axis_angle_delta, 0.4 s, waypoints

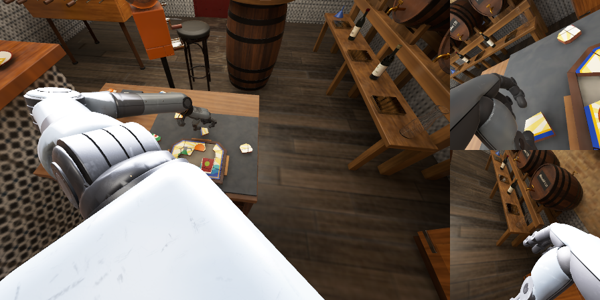R 560 -232 1346, 0 0 -100, 100 0 0, 96, tips 17 -13 122, 29 106 123, 6 107 125, -18 107 121. L 396 524 861, 3 -1 -100, -93 36 -3, 22, tips 17 -20 107, 26 -73 109, 6 -44 75, -13 -40 67. Base. Head 47 57. Camera 97 51 1513, 37 40 -84, 73 -68 0

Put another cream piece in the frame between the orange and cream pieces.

right position: 0.0 0.0 0.0
left position: -0.3 0.3 -1.9; rotation: 0.04 -0.01 1.00 0.5; gripper: 2.1; thumb: 0.0 -0.1 0.0; index: 0.0 0.1 0.0; middle: 0.0 0.0 0.0; ring: 0.0 0.0 0.0
head: -0.1 0.0
